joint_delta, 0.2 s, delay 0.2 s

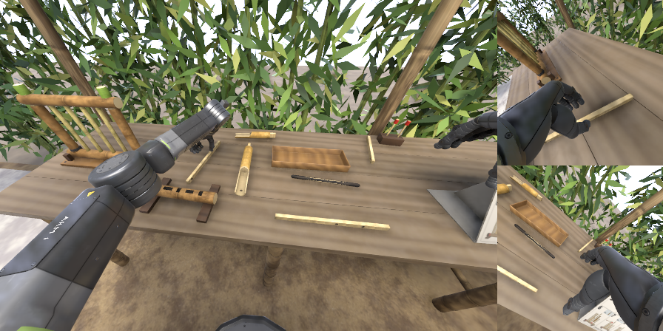R joints 14 107 16 108 99 -69 24, 452 -425 255, 0 0 -100, 100 0 0, 96, tips 15 -12 123, 21 106 124, 4 106 125, -13 107 122, -28 104 102. L joints 93 11 -75 41 37 -93 105, 732 229 58, 17 -4 -99, -26 -97 0, 34, tips 15 -22 124, 21 -72 125, 4 -72 126, -13 -72 122, -28 -74 109. Torso joints 179. Base. Camera 168 4 486, 73 5 -68, 6 -100 -1

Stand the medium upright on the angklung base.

L492497500495496509503501t500500500i500500500m500500500r500500500l500500500 B500500500
